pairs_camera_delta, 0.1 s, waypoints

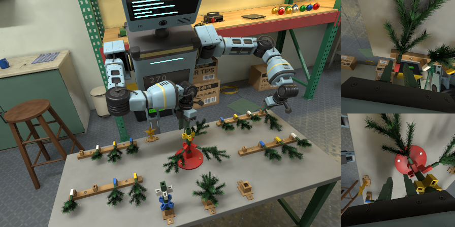R 64 77 988, -6 89 46, 62 40 -68, 30. L 583 -32 1199, -11 40 91, -97 15 -18, 28. Base. Camera 769, -9 -82 -56

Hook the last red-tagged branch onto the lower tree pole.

R: position x=+0 y=+0 z=+0 rotation rx=+0.0 ry=-0.2 rz=+0.0 | L: position x=-1 y=+3 z=+7 rotation rx=-0.5 ry=-0.7 rz=+0.0 | base forward=+0 left=+0 turn_left=+0.0
